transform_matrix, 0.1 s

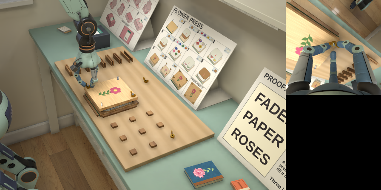R 385 9 878, 0 1 -100, -21 98 1, 22, tips 0 -17 146, 20 8 148, -15 9 147. Base. Camera 161 -1090 1632, 31 75 -59, 93 -36 3
matrix: -0.977 -0.215 0.000 0.385 -0.215 0.977 0.005 0.009 -0.001 0.005 -1.000 0.878; gripper: 0.022; thumb: 0.000 -0.017 0.146; index: 0.020 0.008 0.148; middle: -0.015 0.009 0.147
base: 0.000 0.000 0.000

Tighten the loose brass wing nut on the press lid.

matrix: -0.999 -0.049 0.000 0.385 -0.049 0.999 0.005 0.007 0.000 0.005 -1.000 0.877; gripper: 0.020; thumb: 0.000 -0.018 0.146; index: 0.014 0.009 0.146; middle: -0.016 0.008 0.147
